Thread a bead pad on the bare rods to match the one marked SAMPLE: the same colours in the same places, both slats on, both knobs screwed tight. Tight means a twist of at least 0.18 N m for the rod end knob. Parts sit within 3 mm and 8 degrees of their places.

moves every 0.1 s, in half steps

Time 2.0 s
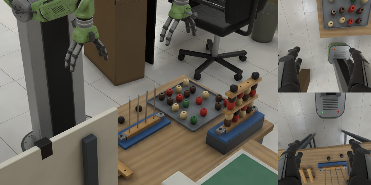C534 R454705607500600500579500561126t518426647i518574647m482574647r482426647e395670647 L544705663500600500421500439126t518574647i518426647m482426647r482574647e483667702

R498500500 L498498500
R498494500 L498494500
R498482502e500484500 L498482500e500484500
R498466502e500468500 L498468502e500470500
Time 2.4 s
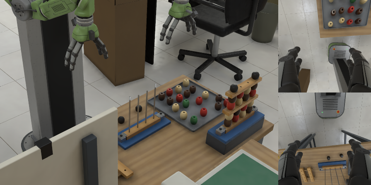C534 R455702608500600500579500561126t518426647i518574647m482574647r482426647e395668647 L544702662500600500421500439126t518574647i518426647m482426647r482574647e483666701

R498452500e500458500 L498452502e502458500
R496448501e500458500 L498446502e502454500
R498450500e500458500 L498450500e502454500
R498454502e500456500 L498454500e500454500
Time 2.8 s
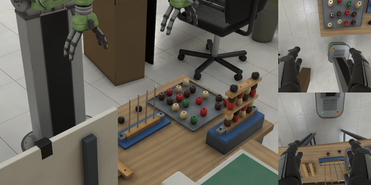C534 R454692607501600500579500561126t518426647i518574647m482574647r482426647e395659647 L544691663500600500421500439126t518574647i518426647m482426647r482574647e483656701

R498454502e500456500 L498454500e500456500
R498454500e500456500 L498454500e500456500
R498454500e500456500 L498454502e498454500
R498462502e500458500 L498462502e498458502
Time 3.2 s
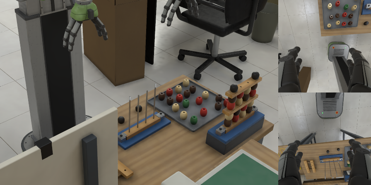C534 R455682607500600500579500561126t518426647i518574647m482574647r482426647e395649647 L545682663500600500421500439126t518574647i518426647m482426647r482574647e483646701

R498476502e500472500 L498476500e498472500
hold
hold
R498498500
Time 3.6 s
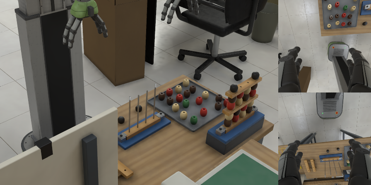C534 R455680607500600500579500561126t518426647i518574647m482574647r482426647e395645647 L545680662500600500421500439126t518574647i518426647m482426647r482574647e483643701

hold
L496498503
B502499501
B509495503
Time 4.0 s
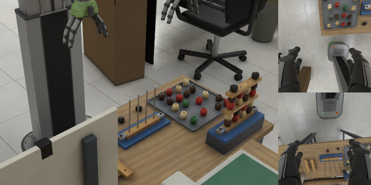C534 R455680607500600500579500561126t518426647i518574647m482574647r482426647e395645647 L544680662500600500421500439126t518574647i518426647m482426647r482574647e483642701

B520490505
B532484509
B541479512
B548475513
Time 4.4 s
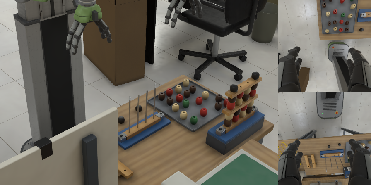C534 R460680593500600500577500563126t518426647i518574647m482574647r482426647e399645633 L548680651500600500423500437126t518574647i518426647m482426647r482574647e485642689

B551474514
B551474515
B548476514
B542479512
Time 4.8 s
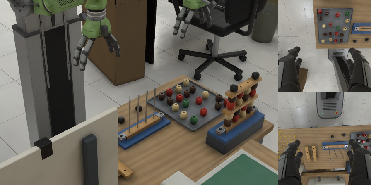C534 R469681569500600500575500566126t518426647i518574647m482574647r482426647e406645609 L555680631500600500425500434126t518574647i518426647m482426647r482574647e490642669

B533483509
B522489506
B511495503
hold
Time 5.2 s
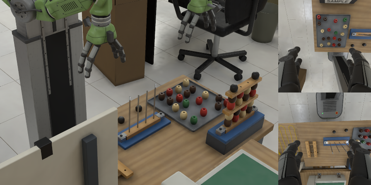C534 R473681561500600501574500568126t518426647i518574647m482574647r482426647e409645597 L558680624500600501426500432126t518574647i518426647m482426647r482574647e492642659

hold
hold
hold
hold
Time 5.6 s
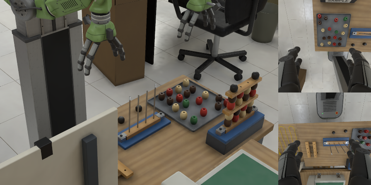C534 R473680563500600500574500568126t518426647i518574647m482574647r482426647e410645597 L558680626500600500426500432126t518574647i518426647m482426647r482574647e493642659

hold
hold
hold
hold
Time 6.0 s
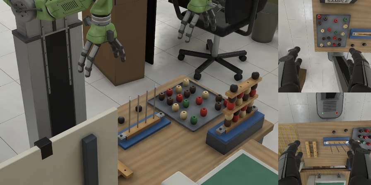C534 R473680562500600500574500568126t518426647i518574647m482574647r482426647e410645597 L558680625500600500426500432126t518574647i518426647m482426647r482574647e493642659

R506504487t500502500i500499500m500499500r500501500 L497506496500526500500t500498500i500502500m500502500r500498500
R516514465t500507500i500493500m500493500r500507500e515502491 L497516484500556500500t500493500i500507500m500507500r500493500e509530492
R520528438t500512500i500488500m500488500r500512500e512494490 L488524480500580500500t500488500i500512500m500512500r500488500e499538496
R513538421t500511500i500489500m500489500r500511500 L477526484500594500500t500489500i500511500m500511500r500489500e484530503
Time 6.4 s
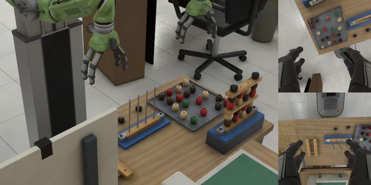C534 R476685553500600500574500568112t518436647i518564647m482564647r482436647e414644594 L556684622500600500404500471112t518564647i518436647m482436647r482564647e494647658

R488546421t500508499i500490499m500490499r500510499e519506480 L469526487500602500500t500492500i500511500m500511500r500489500e477520508
R467552427t500505500i500489500m500489500r500511500e499502492 L468524491500604500500t500494500i500511500m500511500r500489500e477516508
R469552424t500505500i500489500m500489500r500511500e493496497 L468520493500602500500t500495500i500511500m500511500r500489500e479510510
R481554416t500506500i500488500m500488500r500512500e502496487 L469522495500602500500t500495500i500511500m500511500r500489500e481510509
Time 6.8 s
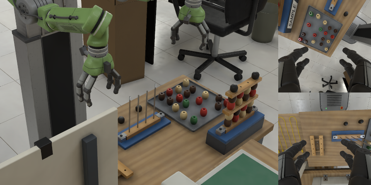C534 R472696536500600501574499568090t518444647i518551647m482551647r482449647e416644589 L550689620501600500411500546090t518555647i518449647m482449647r482551647e489651659

R492554408t500507500i500489500m500489500r500511500 L472522493500604500500t500493500i500511500m500511500r500489500e483508507
R497554403t500508500i500488500m500488500r500511500e519508468 L476524490500604500500t500492500i500511500m500511500r500489500e483508507
R497554403t500508500i500488500m500488500r500512500e514500473 L480524489500604502500t500491500i500512500m500512500r500489500e487508506
R500500500500500500500t500509500i500489500m500489500r500511500e500500500 L500500500500500500500t500491500i500512500m500512500r500488500e500498500
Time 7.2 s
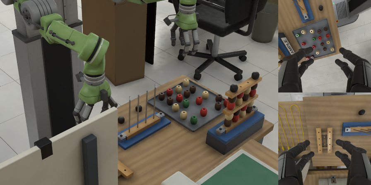C534 R471707518500600501574499567066t518454647i518536647m482536647r482463647e422644578 L545694618500600500461500592066t518545647i518463647m482463647r482537647e485653661

Rt500509500i500495500m500495500r500505500 Lt500491500i500512500m500512500r500488500e506496497
R497482529t500510500i500496500m500496500r500504500 Lt500491500i500512500m500512500r500488500
Rt500503500i500498500m500498500 L495498507t500488500i500513500m500513500r500487500
Rt500502500i500493499m500493499r500508499 Lt500488500i500506500m500506500r500494500
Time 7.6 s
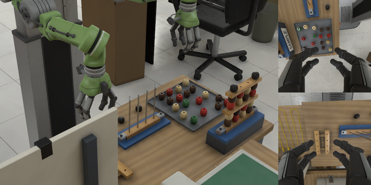C534 R471703524500600501574500568052t518463647i518531647m482531647r482469647e421645581 L546692619501600500442501582038t518532647i518478647m482478647r482523647e485652661

Rt500502500i500493499m500493499 Lt500487500i500505500m500505500r500495500
Rt500508498i500488497m500488497r500512497 Lt500498499i500504499m500504499r500496499
Rt500503500i500504501m500504501r500496501 Lt500492497i500515495m500515495r500485495
Rt500503500i500507501m500507501r500493501 L496502503500506500500t500496500i500501500m500501500r500499500
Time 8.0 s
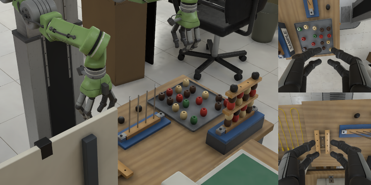C534 R471703523500600501574499568042t518468646i518526646m482526646r482474646e421645581 L547693618501600500443500582019t518522645i518487645m482487645r482513645e486652661

L493516497500528500500t500497501
Ri500503500m500503500r500497500 L492532489500552502500i500495502m500495502r500505502e503516495
L491536481500576502500t500498501i500497501m500497501r500503501
L488536480500592500500t500498500
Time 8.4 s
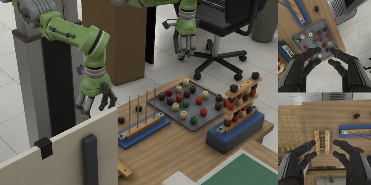C534 R471703524500600501574500568046t518469646i518531647m482531647r482469647e421645581 L545699615499600500483500599022t518520647i518482647m482482647r482518647e486656660

L487532482500596498500r500501500
L485530484500598500500
L483526487500598500500
L482524489498598500500
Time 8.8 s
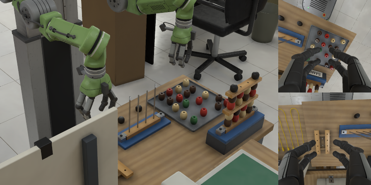C534 R471703524500600501574499568046t518469646i518531647m482531647r482469647e421645581 L542706612500600501553500585021t518519647i518481647m482481647r482519647e486662660

L482522489498598500500
L482520489500598500500
L480518491500598500500
L476518492500598500500
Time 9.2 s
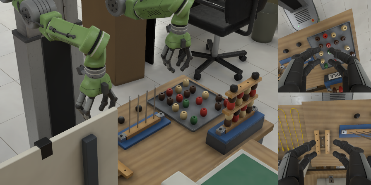C534 R471703524500600501574499568046t518469646i518531647m482531647r482469647e421645581 L538710610500600500596500527021t518519647i518481647m482481647r482519647e484667660

L475514494500598500500
L473510495500598500500
L471508495498598500500
L469506497498594500500
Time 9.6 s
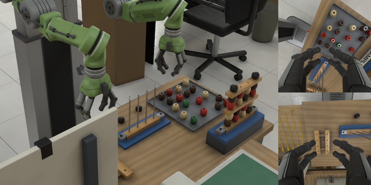C534 R471703524500600501574499568046t518469646i518531647m482531647r482469647e421645581 L532713608500600500590500457021t518519647i518481647m482481647r482519647e482671662

L471504499500582500500
L476502500500562500500
L486500500500534500500
hold
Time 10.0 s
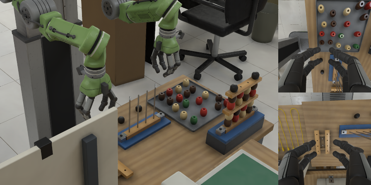C534 R471703524500600501574499568046t518469646i518531647m482531647r482469647e421645581 L528713608500600500567500426021t518519647i518481647m482481647r482519647e480673664

hold
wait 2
L498500502
hold
R497502496 L498506502
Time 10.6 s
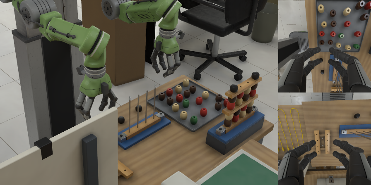C534 R471703524500600501574499568046t518469646i518531647m482531647r482469647e421645581 L528713608500600500568500426021t518519647i518481647m482481647r482519647e480673664

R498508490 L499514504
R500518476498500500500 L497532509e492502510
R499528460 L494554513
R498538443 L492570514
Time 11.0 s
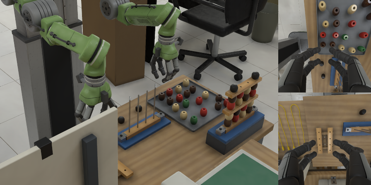C534 R471708517499600501574500568046t518469646i518531647m482531647r482469647e423646578 L528722610500600500568500426022t518519647i518481647m482481647r482519647e478674666

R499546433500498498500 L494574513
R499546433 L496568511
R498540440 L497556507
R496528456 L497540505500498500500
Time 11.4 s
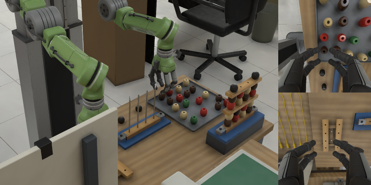C534 R471718503500600501573499568046t518469646i518531647m482531647r482469647e427647567 L527736611500600501568501427022t518519647i518481647m482481647r482519647e476677668

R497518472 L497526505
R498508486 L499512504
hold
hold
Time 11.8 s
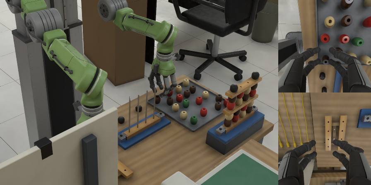C534 R471720500500600501573499568046t518469646i518531647m482531647r482469647e428648564 L527739612500600501568501427022t518519647i518481647m482481647r482519647e476677669

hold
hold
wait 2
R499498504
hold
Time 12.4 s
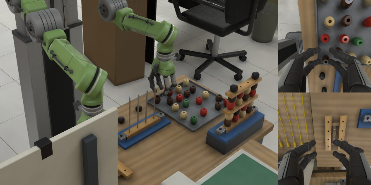C534 R471720500500600500573500568046t518469646i518531647m482531647r482469647e428648564 L527739611500600500568501427022t518519647i518481647m482481647r482519647e476677669

hold
hold
hold
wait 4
L496492499498508500500
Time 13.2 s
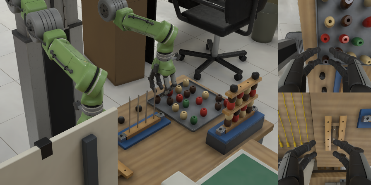C534 R471720500500600500573500568046t518469646i518531647m482531647r482469647e428648564 L527739611500600500568501427022t518519647i518481647m482481647r482519647e476677669

L493488493498514500500
L490488488500522498500
L487492484500528498500
L485498482500530500500
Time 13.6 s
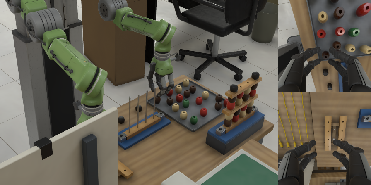C534 R471720500500600500573500568046t518469646i518531647m482531647r482469647e428648564 L525737608500600500554500416022t518519647i518481647m482481647r482519647e476677669

L483504483500528502500
L488508488500524500500
L491510493500518500500
L495506497498510500500
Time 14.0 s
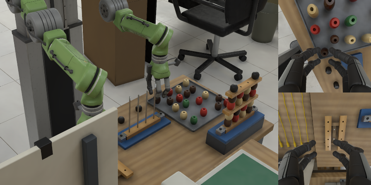C534 R471720500500600500573500568046t518469646i518531647m482531647r482469647e428648564 L522739606500600500540500408022t518519647i518481647m482481647r482519647e476677668

hold
L498500502500500500500
L498500502
hold
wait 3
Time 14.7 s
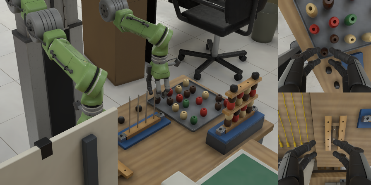C534 R471720500500600500573500568046t518469646i518531647m482531647r482469647e428648564 L522739606500600500539500408022t518519647i518481647m482481647r482519647e477677668

L498498502
hold
L498498502
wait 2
L498514502t500497500i500504500m500504500r500497500
L496528503t500495500i500506500m500506500r500495500
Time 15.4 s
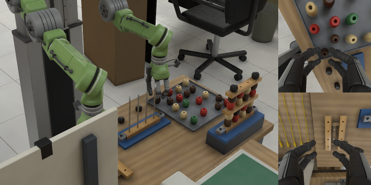C534 R471720500500600500573500568046t518469646i518531647m482531647r482469647e428648564 L522741606500600500539500408018t518517647i518483647m482483647r482518647e476677668

L498532502t500495500r500495500
L500524502t500495500i500506500m500506500r500495500
L498514502t500495500r500495500
L498504502t500497499i500505498m500505498r500496499
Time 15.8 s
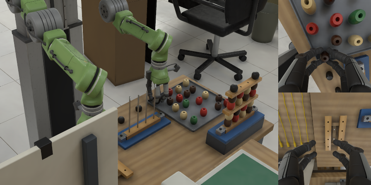C534 R471720500500600500573500568046t518469646i518531647m482531647r482469647e428648564 L522745606500600500539500408005t518511647i518489647m482489647r482512646e476678668

Lt500497499i500506498m500505498r500495499
Lt500497499m500505498
hold
L498498502
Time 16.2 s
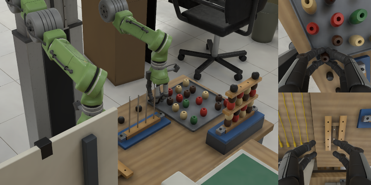C534 R471720500500600500573500568046t518469646i518531647m482531647r482469647e428648564 L522745606500600500539500408000t519509646i518493646m482493645r482509646e476678668

L498486502r500498499
L498472500
L497448496m500501500
L494428491500498500500i500501500
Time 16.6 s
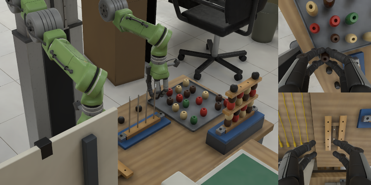C534 R471720500500600500573500568046t518469646i518531647m482531647r482469647e428648564 L522737605500600500540500408000t519509646i518493646m482493646r482509646e476677668

L485418470500494500500
L475418450500490500500m500501500r500499500
L468422434500486502500i500501500
L467426429500486502500m500501500
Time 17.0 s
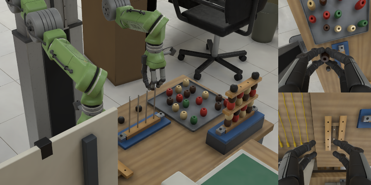C534 R471720500500600500573500568046t518469646i518531647m482531647r482469647e428648564 L516720594500600500547499412000t519508646i518493646m482493646r482509646e480674663

L465428427500486502500t500500501i500500499m500499500
L465428429500484502500r500499500
L465428429500484500500i500499500
L463428429500486500500
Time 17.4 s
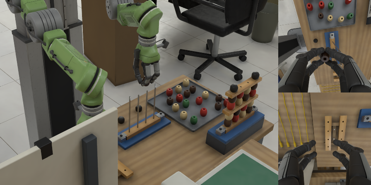C534 R471720500500600500573500568046t518469646i518531647m482531647r482469647e428648564 L509705578501600500556500417001t519508647i518492646m482492646r482509646e484667650

L461434426500486502500t500500499
L462444423498484502500
L462460421498486500500
L462478423498488500500
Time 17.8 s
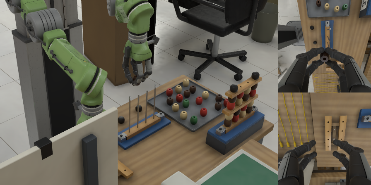C534 R471720500500600500573500568046t518469646i518531647m482531647r482469647e428648564 L501695561500600500565500424001t519509646i518492646m482492646r482508646e485657635

L466496435498492500500
L475510452498494500500i500501500
L485516472498496500500t500499500m500501500r500499500
L494516491
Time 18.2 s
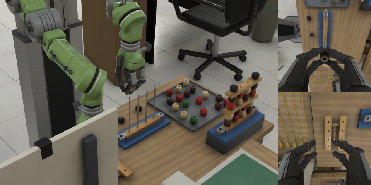C534 R471720500500600500573499568046t518469646i518531647m482531647r482469647e428648564 L496697552500600501568500427001t519508646i518492646m482492646r482508646e484655625

L498510500
hold
hold
Lt500501500m500499500
